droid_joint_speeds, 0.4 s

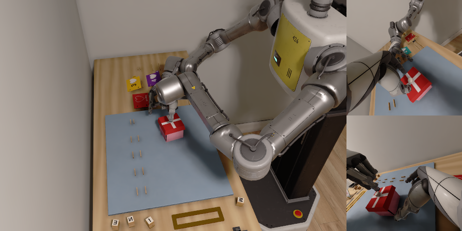R joints 20 45 -39 116 54 -31 67, 588 -83 72, -9 88 -47, 100 9 -3, 68, tips 9 -7 134, 16 109 135, 7 47 80, -11 43 71. L joints 61 42 -57 110 87 -64 -20, 571 14 125, 0 0 -100, 4 100 0, 25, tips 14 -23 134, 16 -80 135, 7 -47 75, -11 -43 68. Torso joints 711. Base. Camera 720 895 942, -13 -72 -68, -98 18 0

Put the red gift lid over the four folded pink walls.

[0.06, 0.18, 0.07, 0.09, 0.18, -0.03, 0.02, 0.35, 0.000, 0.000, 0.000, 0.000, 0.000, 0.000, 0.000, 0.000, 0.000, 0.000, 0.000, 0.000, 0.12, 0.26, 0.23, 0.18, 0.31, -0.17, 0.04, 0.73, 0.000, 0.000, 0.000, 0.000, 0.000, 0.000, 0.000, 0.000, 0.004, 0.000, -0.001, 0.002, -0.001, 0.000, 0.000, 0.000]
